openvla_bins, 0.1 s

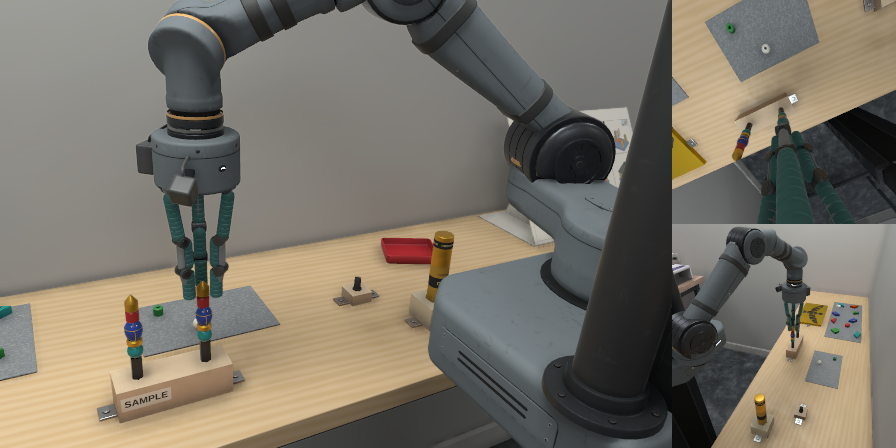R -172 77 740, -5 92 39, 70 -24 67, 23. Camera 1393, 6 -92 -39

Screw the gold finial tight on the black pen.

128 128 128 129 89 112 45
